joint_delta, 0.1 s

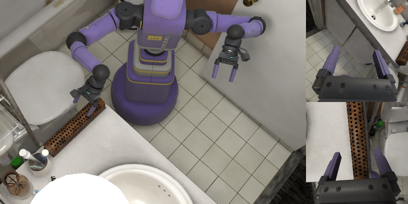R joints 95 58 -63 99 -127 102 70, 469 -306 141, 47 -38 -79, -64 -77 -1, 68. L joints 43 91 14 135 90 -75 -121, 352 234 251, 83 -17 -54, 0 -95 30, 68. Torso joints 221. Camera 1037 -174 1589, -38 9 -92, -2 99 11

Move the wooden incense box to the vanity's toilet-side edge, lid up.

R501496500496499501500500
